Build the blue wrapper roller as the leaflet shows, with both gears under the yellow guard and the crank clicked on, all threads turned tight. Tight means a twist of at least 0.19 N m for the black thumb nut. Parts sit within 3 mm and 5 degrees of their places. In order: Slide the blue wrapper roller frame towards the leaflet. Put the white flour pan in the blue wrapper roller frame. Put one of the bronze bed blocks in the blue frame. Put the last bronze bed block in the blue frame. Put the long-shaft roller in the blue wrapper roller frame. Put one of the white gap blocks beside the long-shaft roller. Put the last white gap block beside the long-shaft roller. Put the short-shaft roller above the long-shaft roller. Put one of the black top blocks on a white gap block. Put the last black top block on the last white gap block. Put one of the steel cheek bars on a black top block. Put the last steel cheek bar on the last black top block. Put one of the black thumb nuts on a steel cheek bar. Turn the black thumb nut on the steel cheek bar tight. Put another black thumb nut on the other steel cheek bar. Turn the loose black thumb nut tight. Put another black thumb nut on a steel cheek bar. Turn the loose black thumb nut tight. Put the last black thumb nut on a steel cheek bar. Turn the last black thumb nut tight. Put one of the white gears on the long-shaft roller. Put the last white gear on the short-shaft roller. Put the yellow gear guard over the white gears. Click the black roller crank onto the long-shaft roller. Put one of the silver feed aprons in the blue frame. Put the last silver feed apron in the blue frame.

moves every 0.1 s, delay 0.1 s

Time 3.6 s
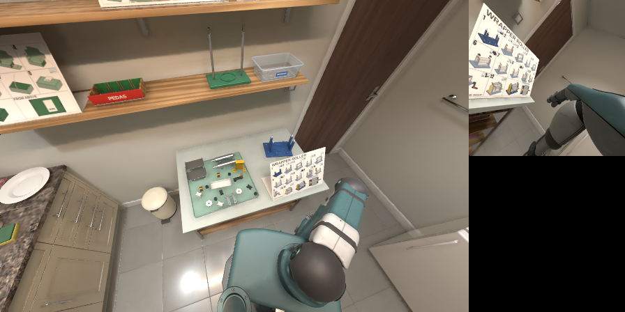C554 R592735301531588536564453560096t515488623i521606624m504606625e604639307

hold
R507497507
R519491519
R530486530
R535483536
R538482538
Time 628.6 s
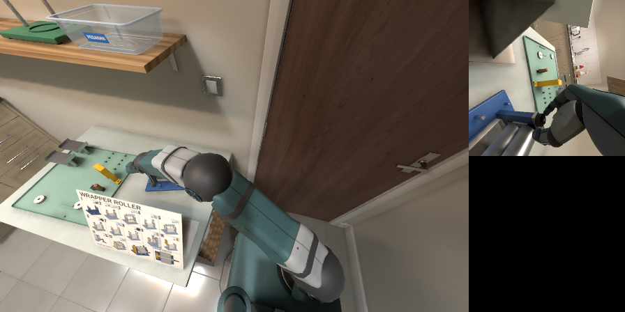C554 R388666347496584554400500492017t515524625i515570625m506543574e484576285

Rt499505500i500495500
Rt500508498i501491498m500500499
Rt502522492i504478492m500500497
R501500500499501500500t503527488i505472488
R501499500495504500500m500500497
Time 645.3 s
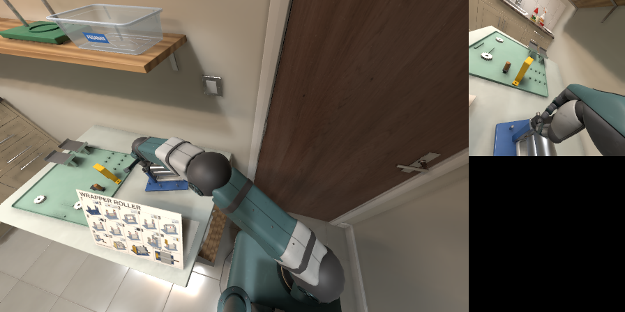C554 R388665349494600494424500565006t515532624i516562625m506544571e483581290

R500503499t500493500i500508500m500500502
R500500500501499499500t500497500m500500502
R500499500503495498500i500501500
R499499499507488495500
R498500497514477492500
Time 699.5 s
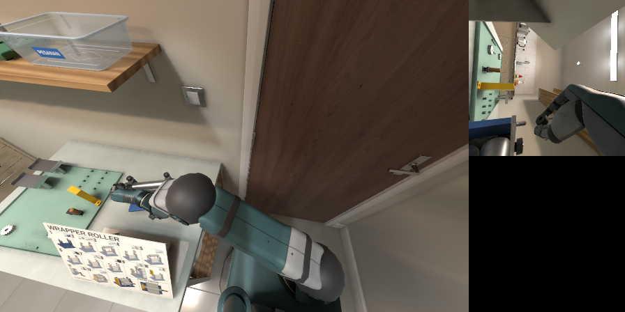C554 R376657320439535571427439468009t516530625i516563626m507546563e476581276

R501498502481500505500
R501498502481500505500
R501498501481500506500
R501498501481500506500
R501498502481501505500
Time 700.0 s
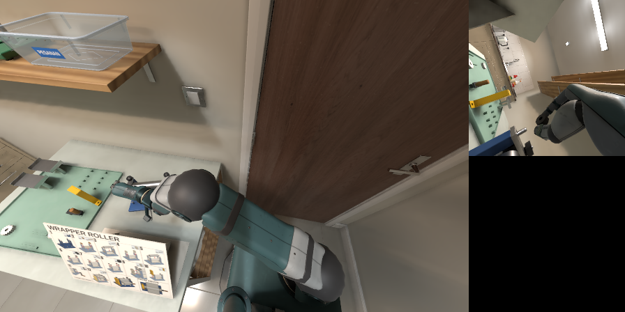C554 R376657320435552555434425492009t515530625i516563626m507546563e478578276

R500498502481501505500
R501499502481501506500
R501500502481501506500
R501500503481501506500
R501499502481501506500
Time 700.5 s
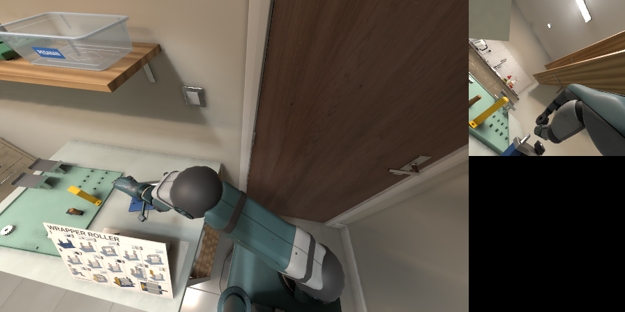C554 R376657321430561536442421520009t515530625i516563626m507546563e479576277

R501499502482502506500
R501499502482502506500
R501499502481502506500
R501500502481502506500t502510497i501489497
R501500502481502506500
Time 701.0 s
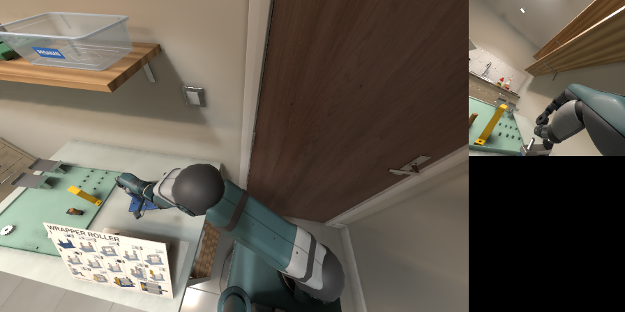C554 R376657321424562517451427548009t516530625i516563626m507546563e480576278

R501500502482502506500
R501500502482503506500
R501500502482503506500
R501500502481503506500
R501501502481503506500
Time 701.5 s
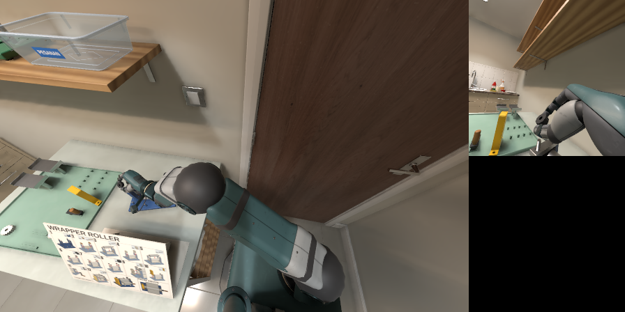C554 R376657321418557500461443572009t517530625i515563626m507546563e480576279

R502501502482503507500
R502501502482503507500
R501501501482503506500
R501501501482503506500
R501501501481503506500t500510497
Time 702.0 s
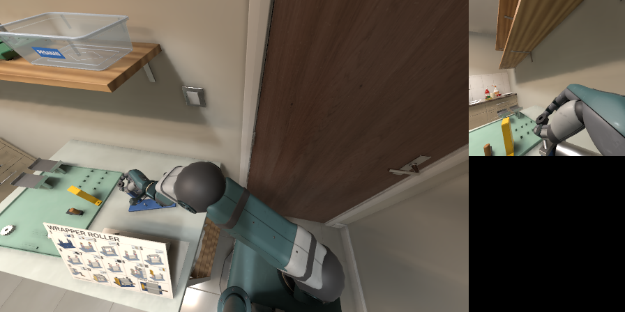C554 R376657321411545488471466589009t517530625i515563626m507546563e480576280

R501501502481504506500
R501501501482504506500
R501502501483504506500
R501505500485503505500
R500511500491502503500
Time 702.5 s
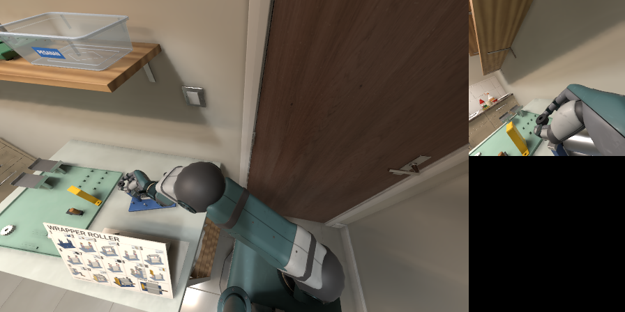C554 R376657321406529481479494598009t516530624i515563626m507546563e480576280

R500516500496501502500
R501512501
hold
hold
hold
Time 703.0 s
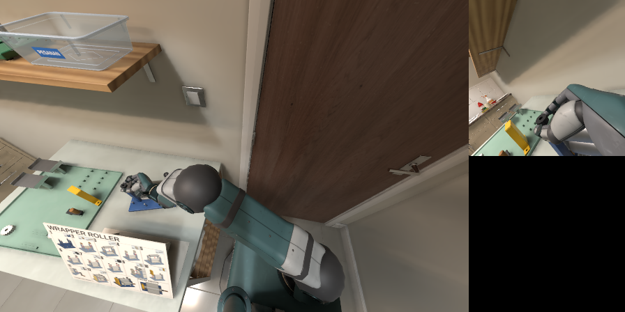C554 R377662322405526481480500598009t516530624i515563626m507546563e478580281

hold
Rt499510498
hold
hold
R510500494
R520500488
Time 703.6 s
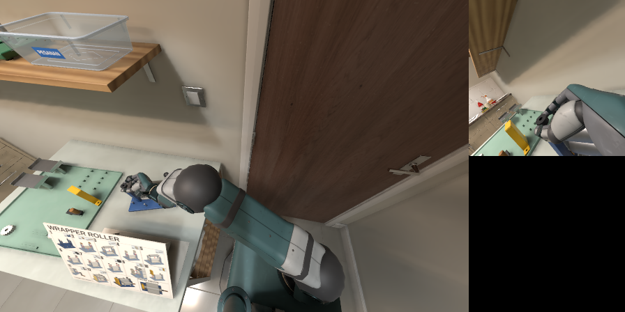C554 R377662322405526481480500598010t515529625i515563626m507546563e479580281

R525500485
R523500487
R514501492
hold
R500500498
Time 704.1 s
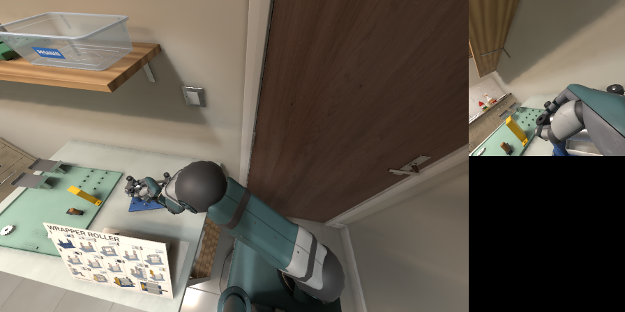C554 R387662316405526481480500598010t515529625i515563626m507546563e481575279

hold
hold
R500499500
hold
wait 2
R493500503
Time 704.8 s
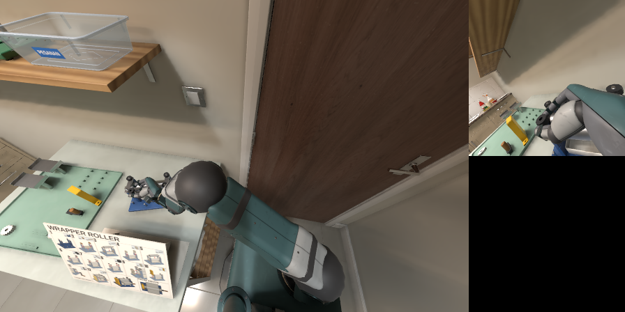C554 R387662316405526480480500598010t515529625i515563626m507546563e481575279

R486500507
R483501508500500499500
R483500508
R483500508
R484499509t502510497
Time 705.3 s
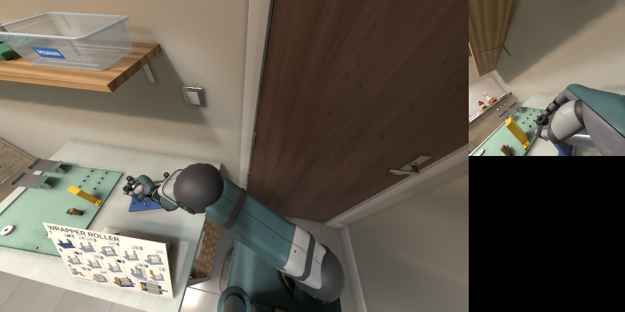C554 R379662319406526480479500598010t515529625i515563626m507546563e479578280

R491499506
hold
hold
hold
R500500500
R500500500
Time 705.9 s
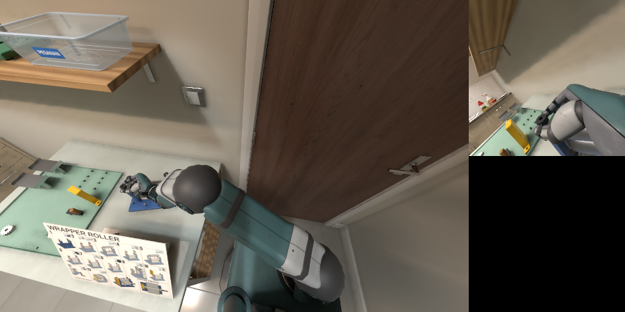C554 R376662321406526480480500598009t516529625i515563626m507546563e478580280

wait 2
R500501500
R500502500
R500503500
R500504500501500501500
R500504500
R501505500500500500500
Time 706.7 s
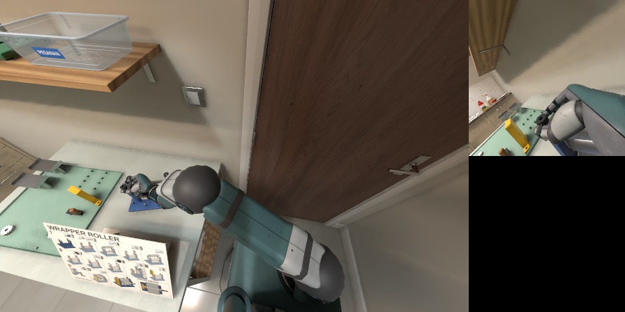C554 R376664321405526480479499598009t516529625i515563626m507546563e478581281

R501504500
R501504500
R500504500
R500504500
Rt500510497
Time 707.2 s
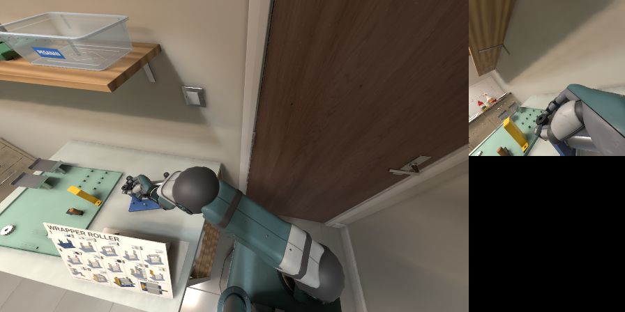C554 R376666321405526480480499598009t516529625i515563626m507546563e477583281

R500501500
hold
hold
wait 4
Rt500505499i501495499
Rt501500500i500499500
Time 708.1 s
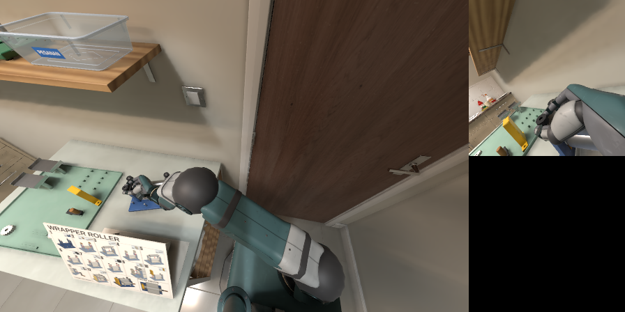C554 R376667321405526480480499598009t516529624i515563626m507546563e477584281

Rt500498500i500502500
Rt500496500i500504500
Rt500492500i500510499m500500502
Rt500493500i500508499m500498507
Rt500497500i500504500m500500506
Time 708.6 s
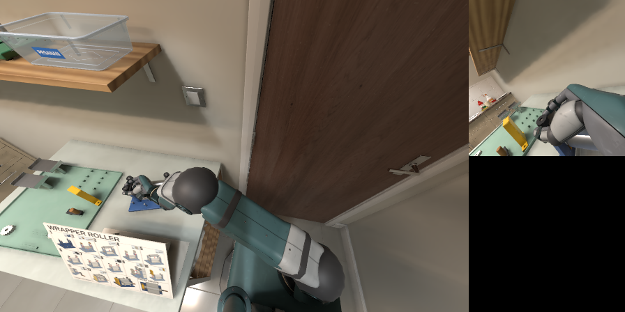C554 R376667321405526480480499598016t516525625i515568626m507545563e477584281

Rm499500506
Ri500499500m499499505
hold
Rm500499503
hold
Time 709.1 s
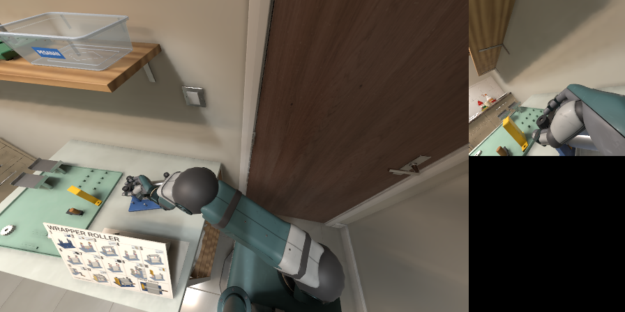C554 R376667321405526480480499598020t516522625i515572626m506543573e477584281

hold
R500483500501500499500
R500469500503499497500
R500472499506498491500
R500487499509496486500
R498497500511495484500
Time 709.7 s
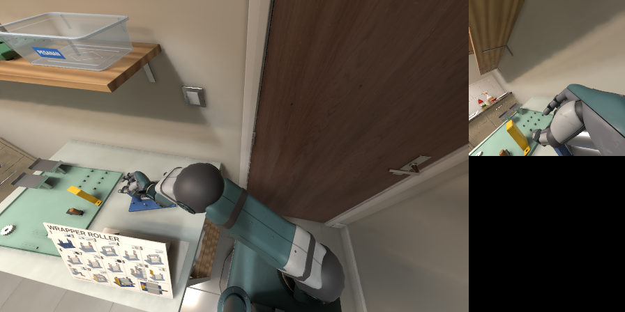C554 R376658321407532480478496597020t516522625i515572626m506543574e480576280

R498499500512494484500
R499497500511494484500
R499497499511493484500
R499498499511492484500
R498499499510492484500
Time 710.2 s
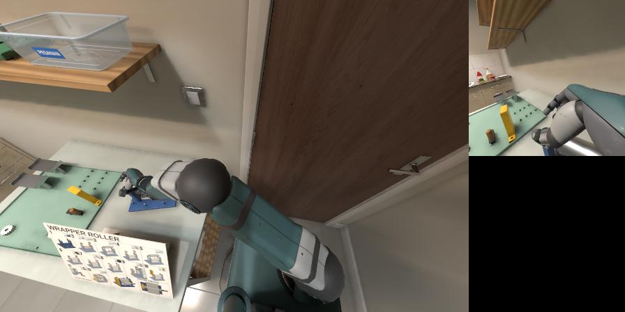C554 R376658321423561481465485593020t516522625i515572626m506543574e484571278

R498498500510492485500
R498498500510491485500
R498499500510490485500
R498499499510490485500
R498499499509489485500
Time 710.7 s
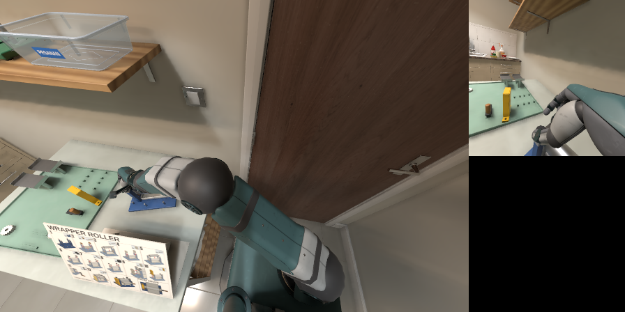C554 R375659321445582484447480582020t516522625i515572626m506543574e485569277

R498499499509489485500
R498499500508488486500
R498500500508488486500
R498500499508487486500
R498500499507487486500
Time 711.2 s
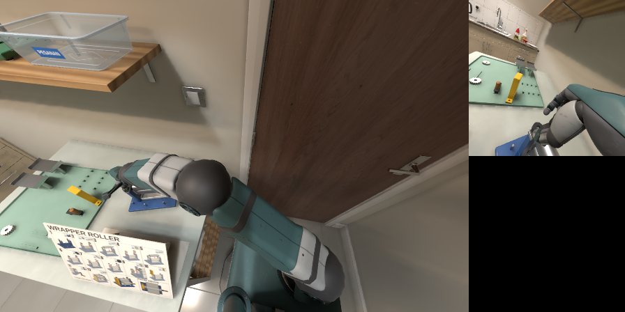C554 R375659321472595490426485566020t516522625i515572626m506543574e483571277

R497499499507487487500
R498500499507486487500
R498502498505488489500
R499504499504491492500
R499503499502495496500
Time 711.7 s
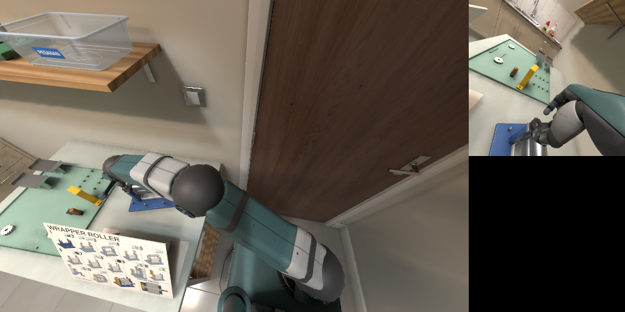C554 R375660321496600498411498545020t516522625i515572626m506543574e480576278

R500501500
hold
hold
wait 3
R500504499
R500509499
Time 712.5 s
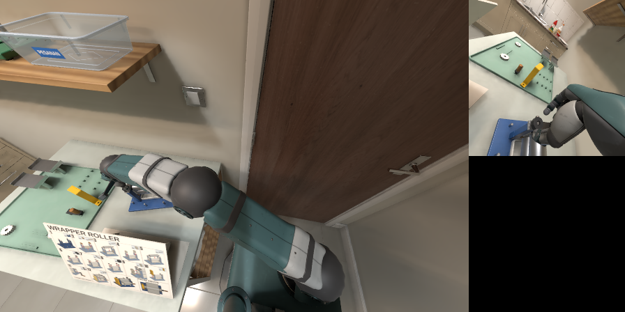C554 R375660321500600500409500542020t516522625i515572626m506543574e479577278

R500512499
R501511499
R501507499
hold
hold
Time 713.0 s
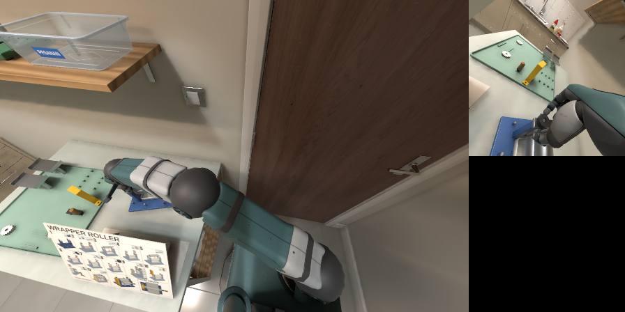C554 R375665320500600500409500541020t516522625i515572626m506543574e478579278

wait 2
R502499501
R508499503
R515499506500501500500
R518500504500502500500
R518500500
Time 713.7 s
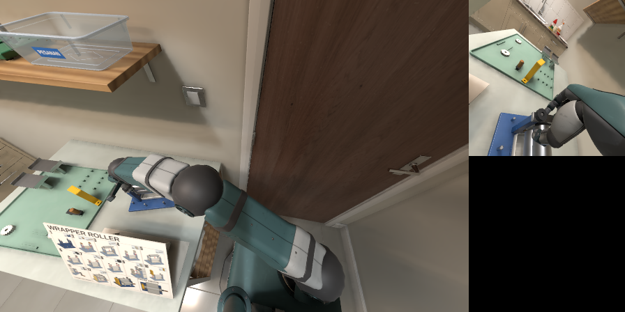C554 R379665322500600500410500543021t516522625i515573626m506543574e479577278

R515500495i500497500
R512500491i500495499
R507499487500498500500i501494499
R501499484i501494499
R495500484500497499500i501495500
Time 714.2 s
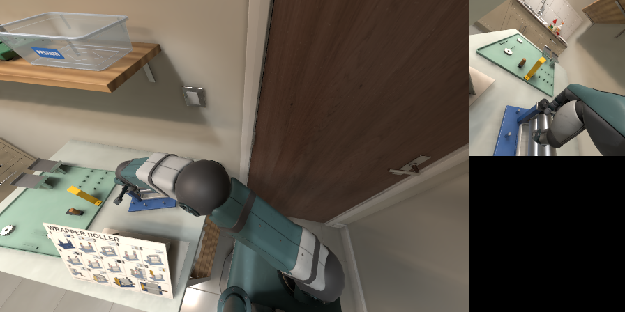C554 R385665318499600500409499542020t516522625i514571625m506543574e483571277

R490501487500497499500i501498500
R486501493i501500500
R485500498i500502501
R486500504i500504501
R489500509t499500500i499506501
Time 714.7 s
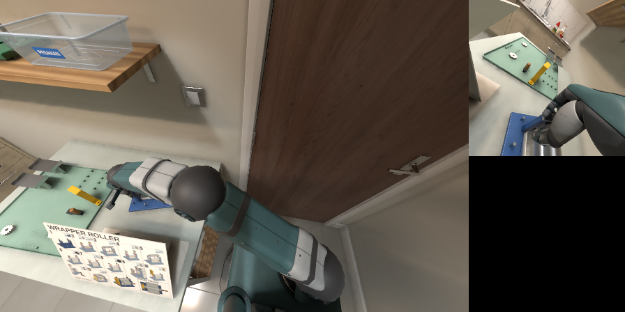C554 R379665314500600500408500539017t516522625i516565625m506543574e481573275

R493500514500501500500i499507501
R499500516500502500500i498508501
R506500517500503501500i498508501
R512500515500503501500i498503500
R515500508500502500500i498499499
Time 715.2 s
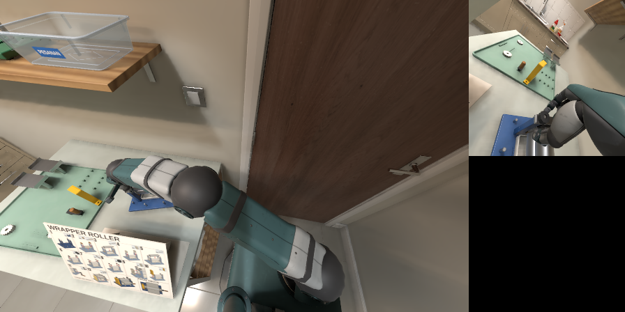C554 R378665320500600500409500542023t515522625i515576626m506543574e479577278

R515499501500501500500i499497499
R514500496i500496499
R512500492i500496500
R507499487500499500500i501495500
R502499484500498499500i501494500
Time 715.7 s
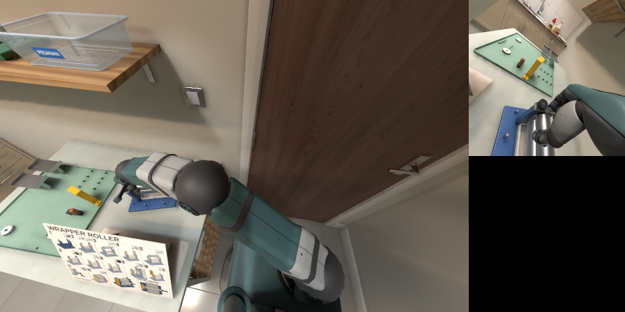C554 R385665320499600500410499543022t515522625i514575625m506543574e483572277

R495500485500497499500
R490501487500497499500i501498500
R486501493500498500500
R485500499
R486500504i500503500
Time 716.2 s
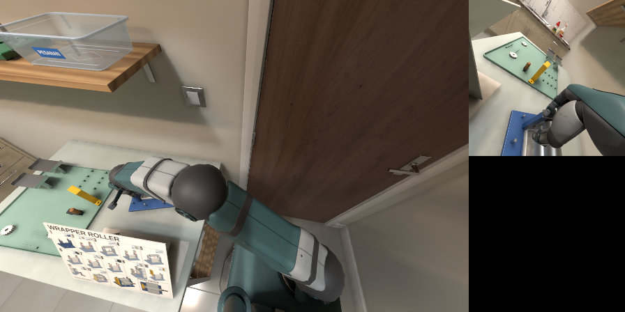C554 R381665314500600500408500540018t515522625i516567625m506543574e481572275

R488500509i499506501
R492500514500501500500i499508501
R499501517500502500500i498509501
R506500518500503500500i498509501
R512500514500503500500
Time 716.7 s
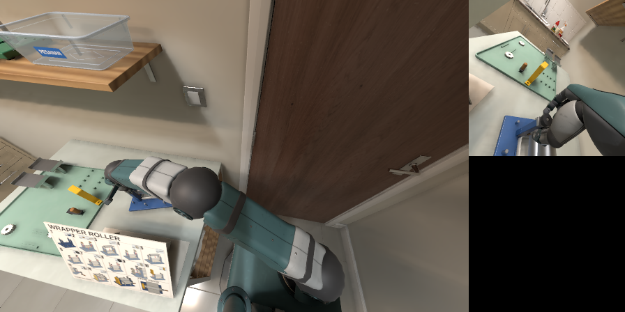C554 R377665319500600500409500541022t515522625i516574626m506543574e479577277

R515500507
R515500501500501500500i500497500
R514500496i500495500
R512499492i500494499
R507499487500499500500i501493499
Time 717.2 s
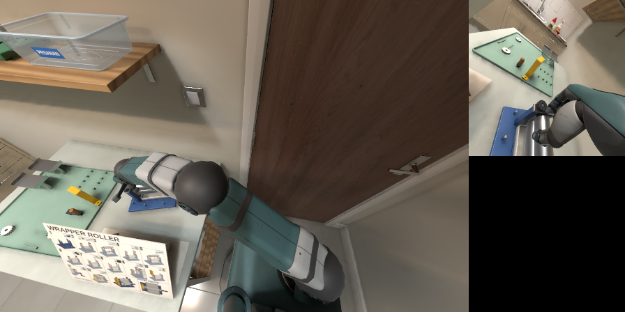C554 R384665321500600500410500543023t515522625i514576626m506543574e482573278

R502500484500498500500i501493499
R495500485500497500500i501494500
R490500487500497500500i501498500
R486500493
R485500499500499500500i500502500
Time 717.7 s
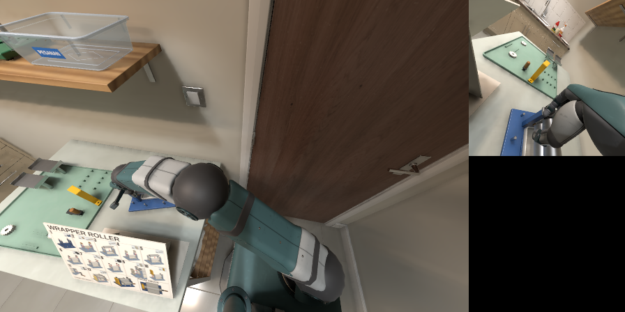C554 R383665314500600500408500540018t515522625i515568625m506543574e482571275

R486500505i499503501
R489500509i499506501
R493500514500502500500i499509502
R499500517i498509501
R506500518500503500500i498509501
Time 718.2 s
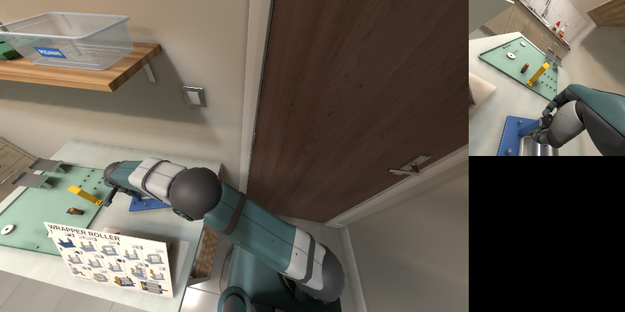C554 R377665318500600500408500540019t515522625i517570626m506543574e479576277

R512501514500503500500i498503500
R515500507
R515499501i499498500
R514499496i500496499
R512500492i500495499
